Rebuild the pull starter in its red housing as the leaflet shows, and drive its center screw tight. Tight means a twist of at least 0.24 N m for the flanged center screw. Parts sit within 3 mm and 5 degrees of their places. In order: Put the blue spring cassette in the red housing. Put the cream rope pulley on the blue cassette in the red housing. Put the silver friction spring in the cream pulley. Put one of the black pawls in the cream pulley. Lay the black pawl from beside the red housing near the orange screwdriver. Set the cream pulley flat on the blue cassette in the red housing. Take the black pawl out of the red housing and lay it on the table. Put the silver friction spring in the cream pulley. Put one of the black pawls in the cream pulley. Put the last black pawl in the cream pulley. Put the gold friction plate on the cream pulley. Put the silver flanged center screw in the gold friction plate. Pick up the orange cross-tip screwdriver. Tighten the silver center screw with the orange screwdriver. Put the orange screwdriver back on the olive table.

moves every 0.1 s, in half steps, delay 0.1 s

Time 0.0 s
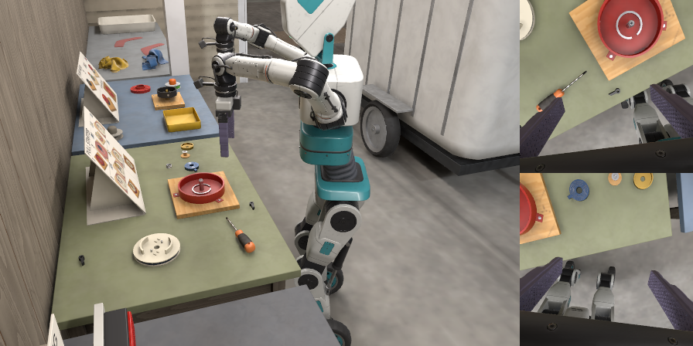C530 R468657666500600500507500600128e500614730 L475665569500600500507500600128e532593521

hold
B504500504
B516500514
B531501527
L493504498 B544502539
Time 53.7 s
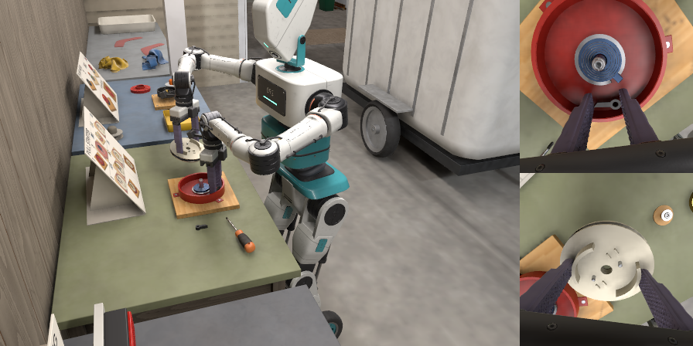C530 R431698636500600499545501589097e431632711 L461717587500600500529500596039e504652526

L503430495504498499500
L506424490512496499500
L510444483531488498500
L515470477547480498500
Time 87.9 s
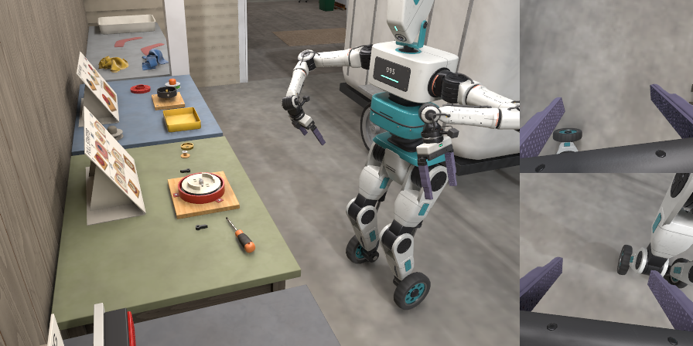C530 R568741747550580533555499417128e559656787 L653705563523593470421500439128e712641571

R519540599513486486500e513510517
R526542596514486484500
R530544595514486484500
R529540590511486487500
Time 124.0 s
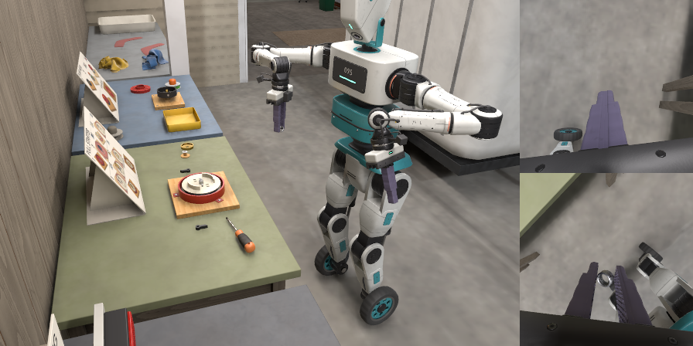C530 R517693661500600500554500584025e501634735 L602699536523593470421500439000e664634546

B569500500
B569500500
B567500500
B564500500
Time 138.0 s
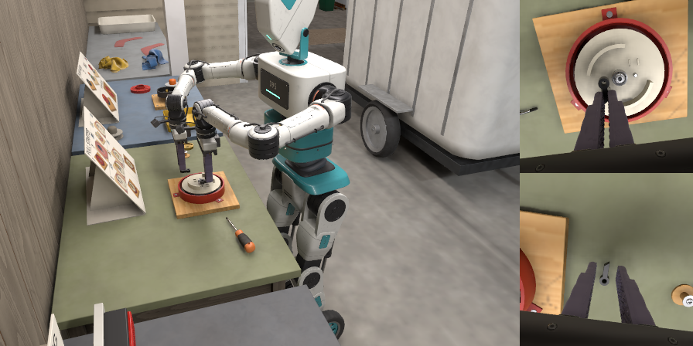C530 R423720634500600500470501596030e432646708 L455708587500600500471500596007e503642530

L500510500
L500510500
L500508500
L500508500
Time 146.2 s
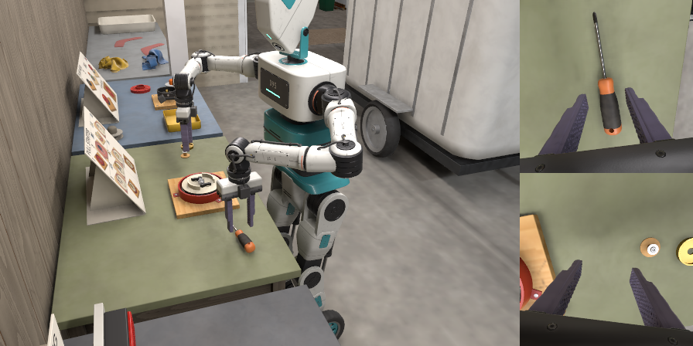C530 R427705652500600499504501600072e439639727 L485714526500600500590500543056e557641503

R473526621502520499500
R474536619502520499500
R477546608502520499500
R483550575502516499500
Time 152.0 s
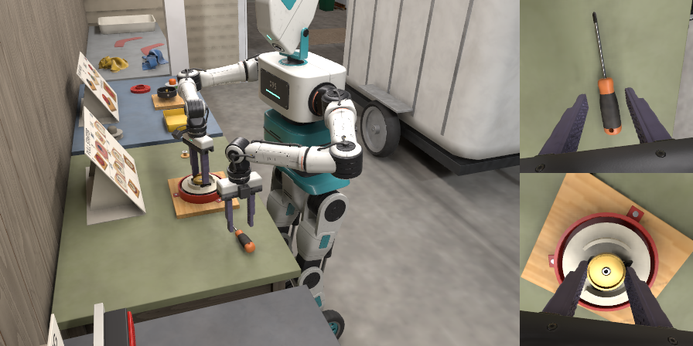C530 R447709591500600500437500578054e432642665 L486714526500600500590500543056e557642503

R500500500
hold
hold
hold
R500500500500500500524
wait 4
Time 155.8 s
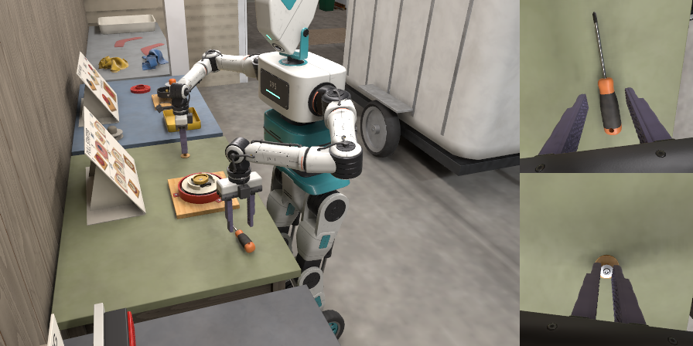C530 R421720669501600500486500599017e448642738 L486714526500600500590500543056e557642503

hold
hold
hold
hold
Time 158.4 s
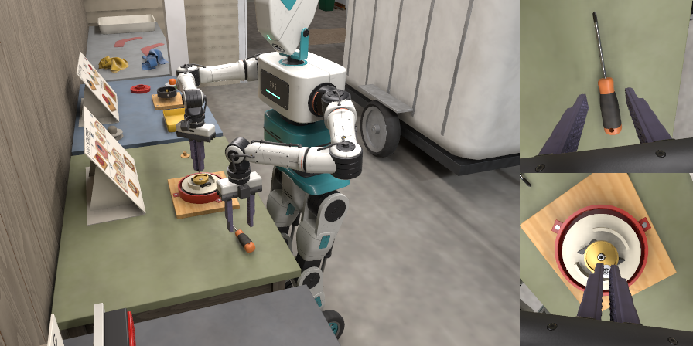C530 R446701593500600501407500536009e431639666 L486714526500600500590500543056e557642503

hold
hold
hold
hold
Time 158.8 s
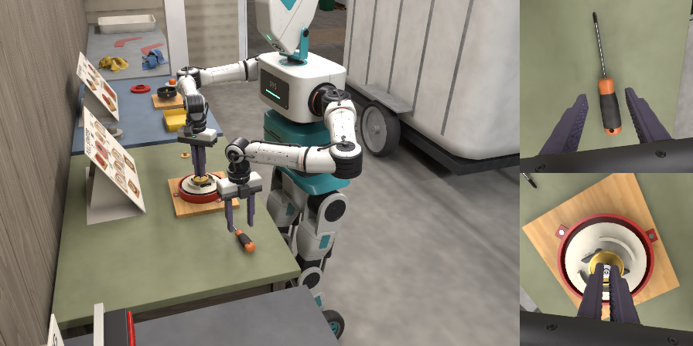C530 R447704591500600500405500532009e432640664 L485714526500600500590500543056e557642503

R500502500
R500504500
R500506500
R500508500498498501500
R500508500
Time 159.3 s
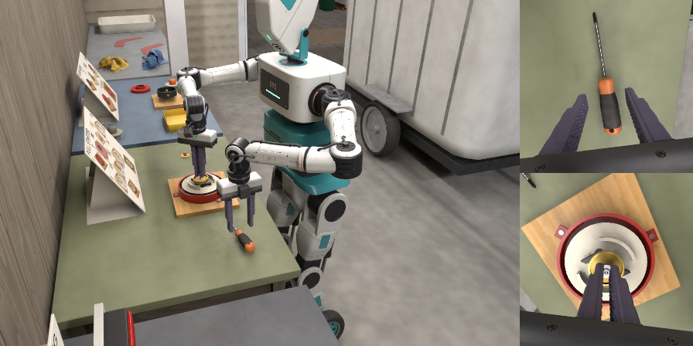C530 R447705591500600500405500532009e432640664 L486714526500600500590500543056e557642503

R500508500
R500510500
R498510501
R498506501
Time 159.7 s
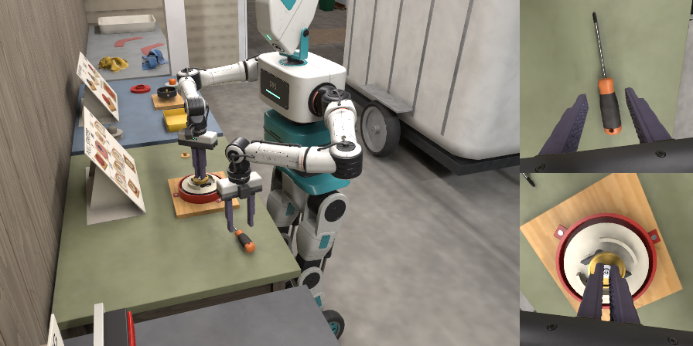C530 R447707591500600500405500531009e432641665 L486714526500600500590500543056e557642503

R498504501
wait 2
R498504501500548500500
R498504501502596499500
R498504501502612499500
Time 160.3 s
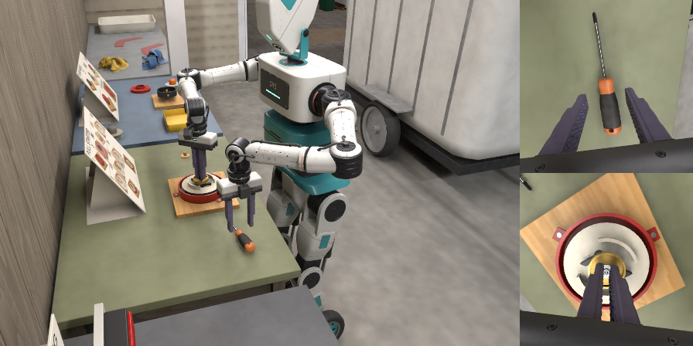C530 R447707591500600499411500545009e432642665 L486714526500600500590500543056e557642503

R498504501500614500500
R498504501500614500500
R498504501500614500500
R498504501500614500500
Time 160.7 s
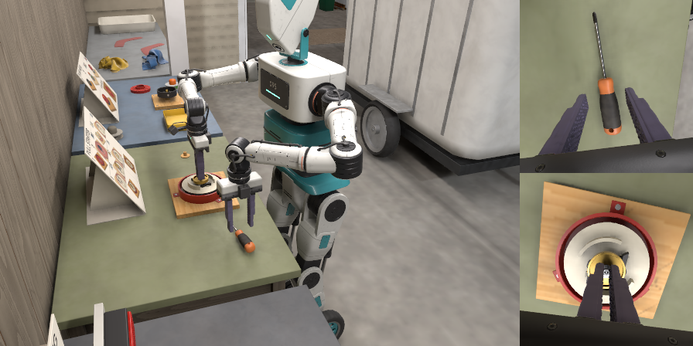C530 R447707591500600500475500597009e432643665 L486714526500600500590500543056e557642503

R498504501500614500500
R498504501500614500500
R498504501500614500500
R498504501500614500500
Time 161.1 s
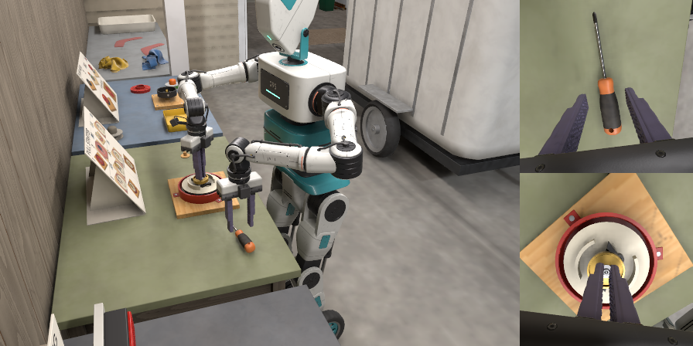C530 R447707591500600500557500582009e432645665 L486714526500600500590500543056e557642503

R498504499500614500500
R498504499500614500500
R498504499500614500500
R498504499500614500500
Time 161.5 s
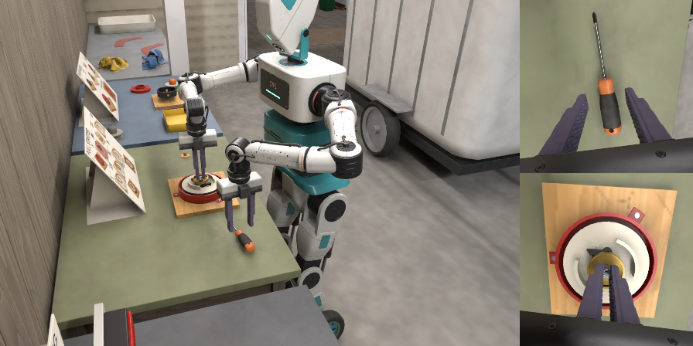C530 R447707591501600500599499510009e432646665 L486714526500600500590500543056e557642503

R498504499500614500500
R498504499501614502500
R498504499501614502500
R498504499500614500500
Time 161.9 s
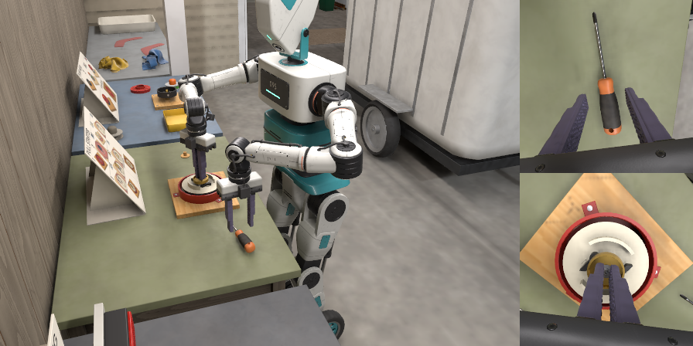C530 R447707591500600500572499431009e433648665 L486714526500600500590500543056e557642503

R498504499500614500500
R498504501500614500500
R500504500500614500500
R500504500500614500500
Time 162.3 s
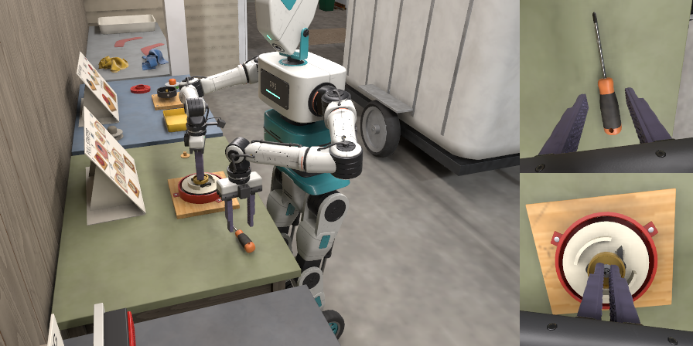C530 R447707591500600500495500400009e433651665 L486714526500600500590500543056e557642503

R499504498500606500500
R499504498499566498500
R499504498499524498500
hold
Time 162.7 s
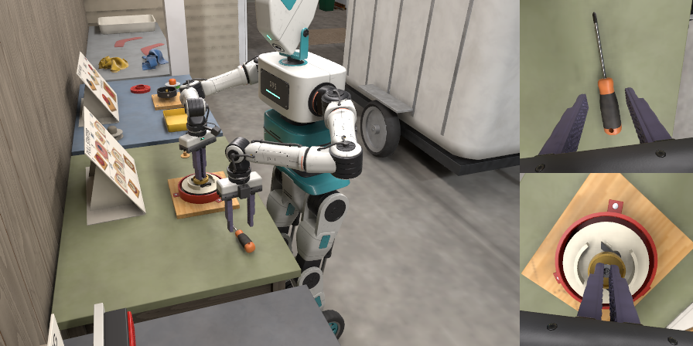C530 R447707591500600500431500427009e434653664 L486714526500600500590500543056e557642503

hold
R500500500
hold
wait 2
R500500500500500500514 L500520500500498500500
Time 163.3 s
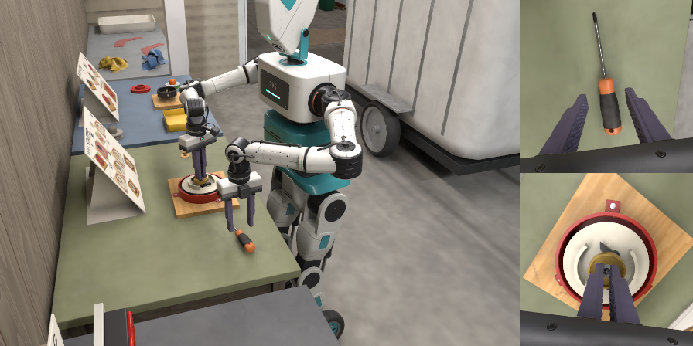C530 R447707591500600500430500429009e434653664 L486714526500600500590500543056e557642503

R500500500500500500506 L501540502
L502542501
L500534500
L500526500
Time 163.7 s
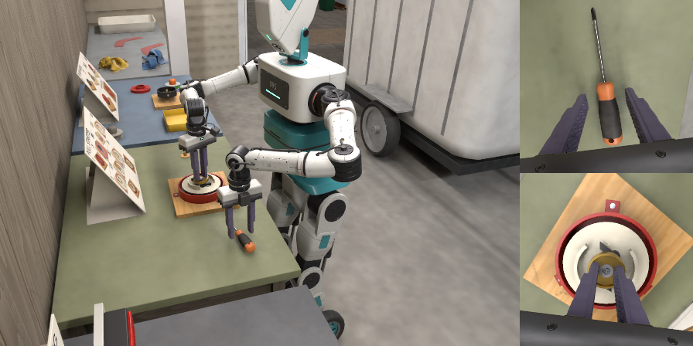C530 R447707591500600500430500429015e434653664 L486722526500600500590500543056e557644503

L500518500
L500510500
hold
hold
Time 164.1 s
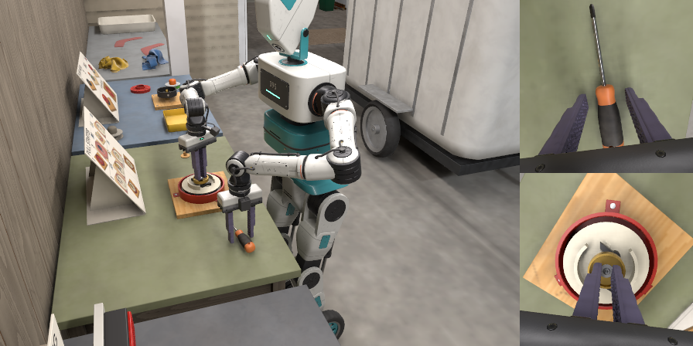C530 R447707591500600500430500429015e434653664 L486725526500600500590500543056e556646503

L500500500500498500460
L500500500500498500460
L500500500500500500460
hold
L500500500500500500460
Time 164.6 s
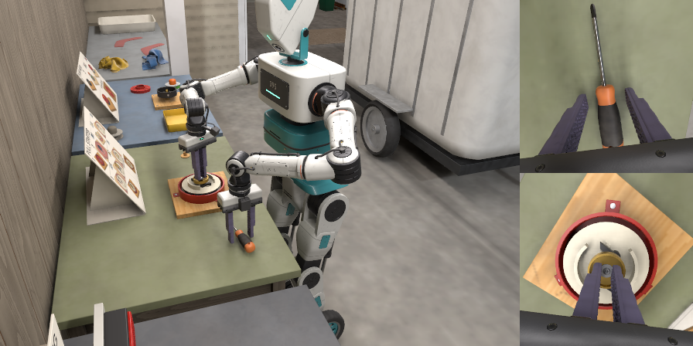C530 R447707591500600500430500429015e434653664 L486725526500600500590500544050e556646503

L500500500500500500471
hold
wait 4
R499488498500500500537 L500474500
R500476500500494500500 L500450500498496499500
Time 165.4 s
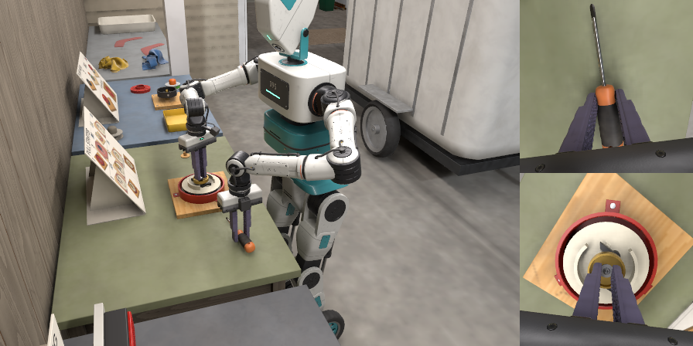C530 R447707591500600500430500429015e434653664 L486725526500600500590500544028e556646503

R499466502504464499500e493458496 L500436500490472494500
R500464506507432496500e490434494 L501430502485448490500
R497460511507414496500e493434496 L501422504483434484500
R496458516510406497500e496432495 L499418511482428480500
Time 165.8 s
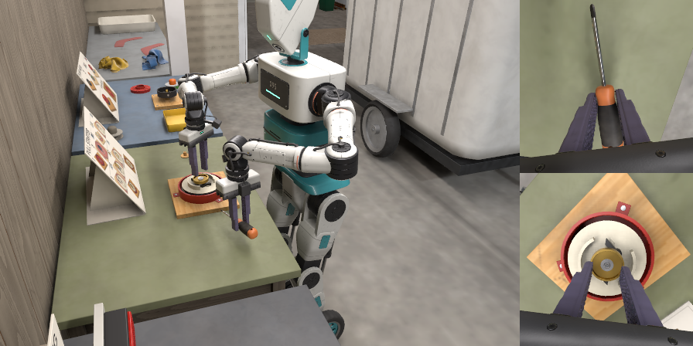C530 R447701592501600502451503413051e433645663 L486712527504600494579500562028e553642503

R494458516510404499500e502436491 L494420522485424475500e412452518
R494458516510402499500e503438495 L489424534487424475500e412424528
R492458517509402502500e504436501 L483428544491426474500e417410537
R490458517509402504500e505442505 L480436555495426472500e425416545
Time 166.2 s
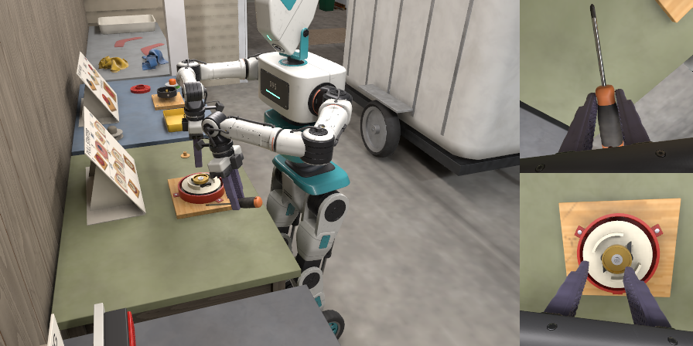C530 R446690596497599511531511406052e433627662 L484692533529595492526500596028e531626509

R490460517508404506500e503458510 L474446563499424473500e429426552
R490460515506404507500e501456520 L468454571503424474500e440456547
R489458513505402509500e502452529 L461462577508424475500e450488538
R491458513505402509500e499464535 L460472581510424477500
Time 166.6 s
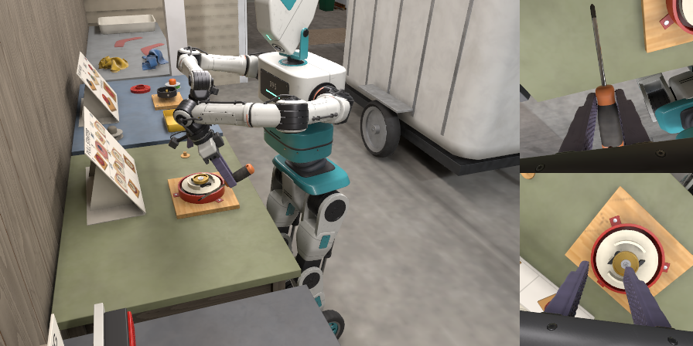C530 R443681599483598508586519452052e433616666 L477681547547587516469500595028e517616520

R491460511503404510500e495480543 L457478584515426477500
R492460508501404510500 L453482587518426481500e489532499
R494458508498404509500 L449486586521424484500e508536483
R496458507498404509500 L446488585525424485500
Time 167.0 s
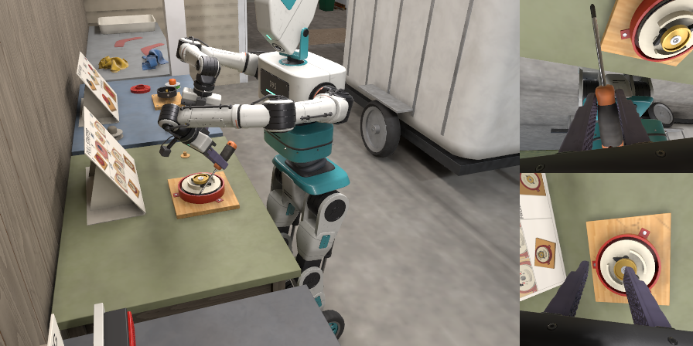C530 R442673601475597496596526515052e432613674 L469676563544577547427501568028e513619522

R496458507496402507500 L445490586526424489500e543550461
R498460509493402506500 L444494584527424493500e558568453
R502460508491404506500 L443492580529422498500e568564453
R505458505491404506500 L443492573528426503500
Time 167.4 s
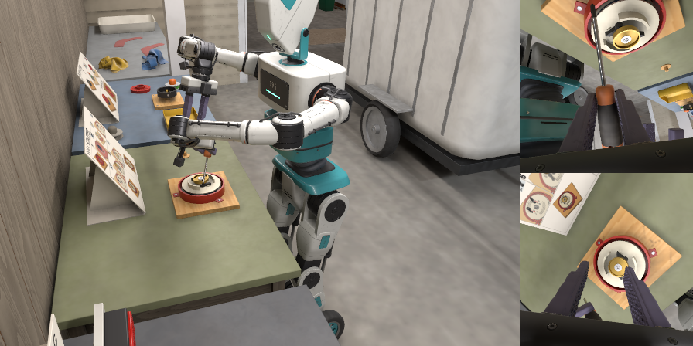C530 R441663603480594474559533574052e431616690 L456675582514562577401501517028e520630515

R507456502492402502500 L456492558522442504500
R507460502492406500500 L471496539516460504500
R507472496492426500500 L484498519509478504500
R509484489494448500500
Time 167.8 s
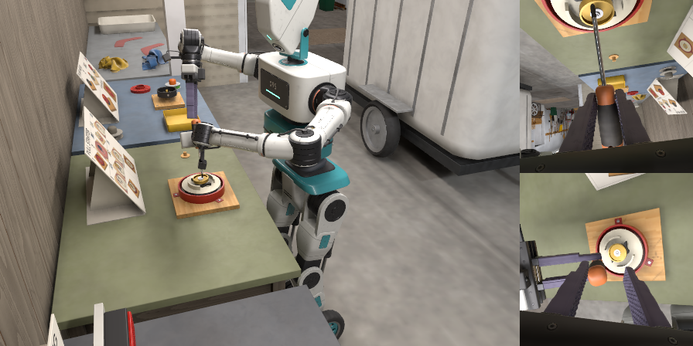C530 R442654604503592460495540592052e431622699 L446673595477549584404501473028e531636509

R508492490498472501500
L502500499
hold
hold
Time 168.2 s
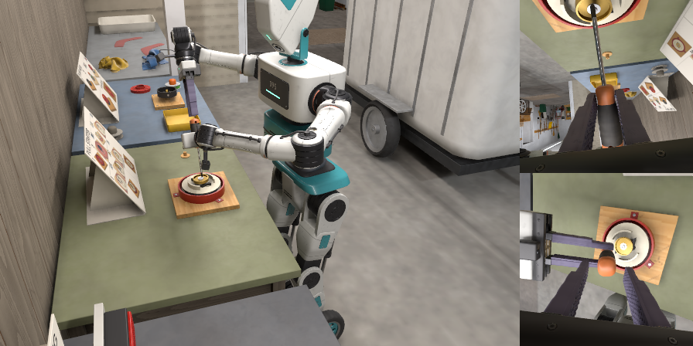C530 R444652602513591460472542586052e430623697 L446673596474547584405501470028e532637508

R502524491
R505548480
R508556475
R508554475e497518488
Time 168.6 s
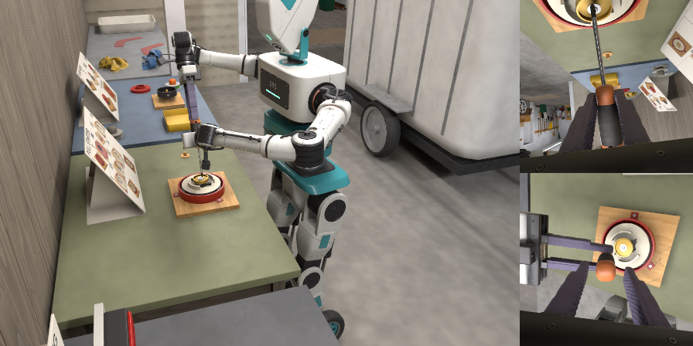C530 R444657600513591460473542586052e429626696 L446673596474547584405500470028e532637508

R505542482e498510494
R505528488
R502514493
hold
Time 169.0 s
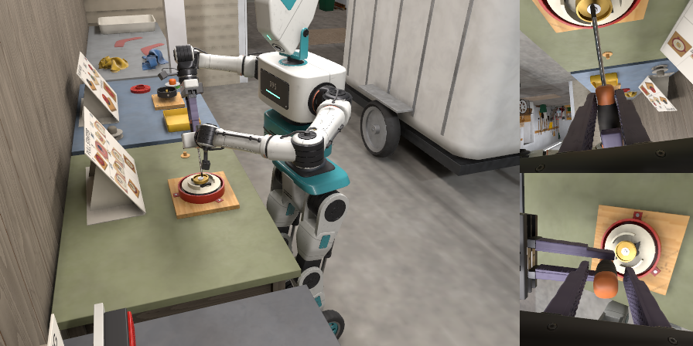C530 R445666596513591460473542587052e429629694 L446673596474547584405500470028e532637508

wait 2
R501500502500500500460
R501500502500500500460
R500500500500500500460
hold
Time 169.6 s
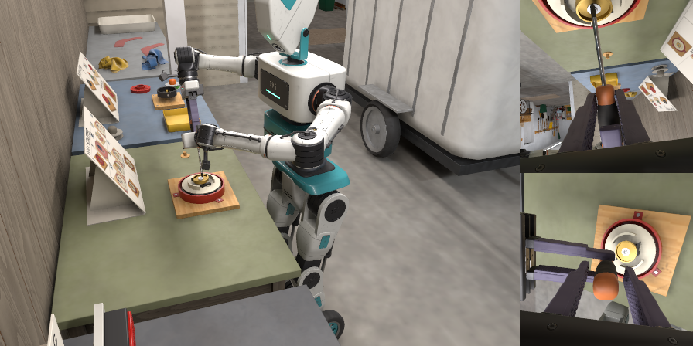C530 R446667596513591460473542587042e429629694 L446673596474547584405500470028e532637508

R500500500500500500469
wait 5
L500500500500500500520
hold
hold
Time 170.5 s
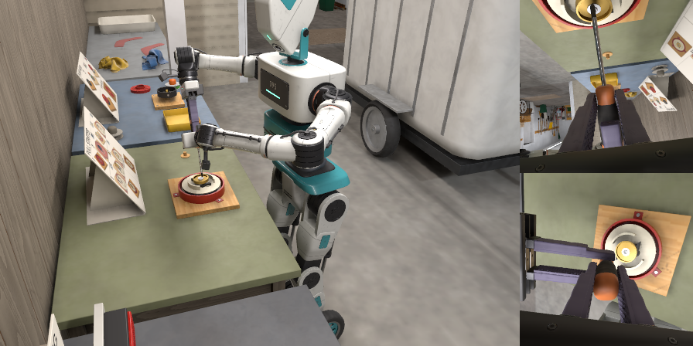C530 R446667596513591460473542587029e429629694 L446673596474547584405500470029e532637508

hold
hold
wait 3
L511482470
R500498500502498499500 L519468439
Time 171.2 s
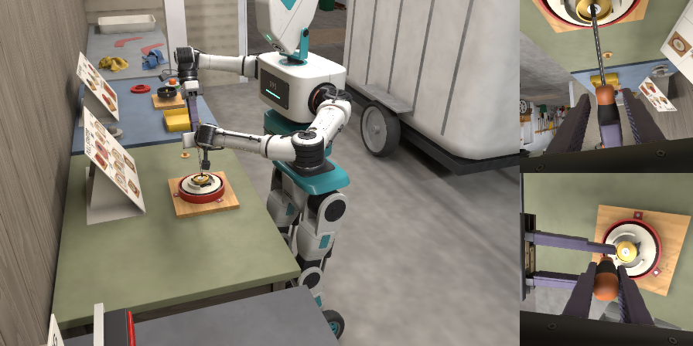C530 R446667596513591460473542587029e429629694 L446673595474547584405500470048e532637508

R503494495514486505500 L523466425
R506492490526472512500e497484466 L523474425500500500500e542488487
R508496483536456519500e510456392 L524486421e540492487
R508500477544448525500 L524496421e539500490
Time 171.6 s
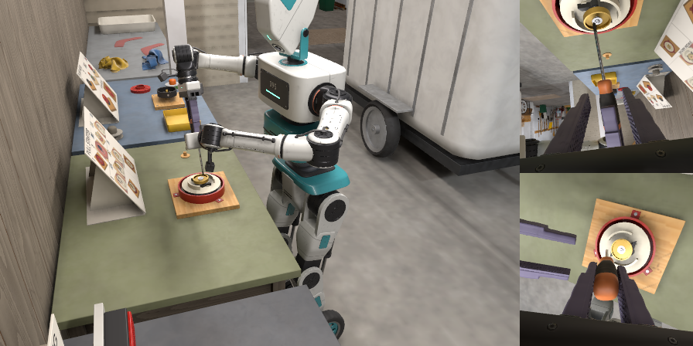C530 R446666595513596474458529586029e429626686 L451666579473547584405500470048e541635505

R505504480536454525500 L525500418
R501510489522468521500e522472442 L523500425
R499506498509484510500e512480476 L514500459
L503500489
